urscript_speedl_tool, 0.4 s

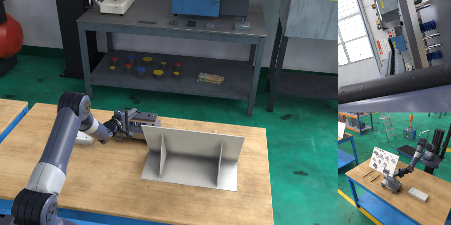R -150 986 1459, 54 1 84, 0 100 -1, 5. Base. Camera 1969, 1 56 83, 100 -2 0

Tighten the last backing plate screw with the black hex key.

speedl(in_tool([-0.011, 0.000, -0.037, 0.00, 0.73, 0.00]), a=5)
rq_move(255)
set_base([0.000, 0.000, 0.000])
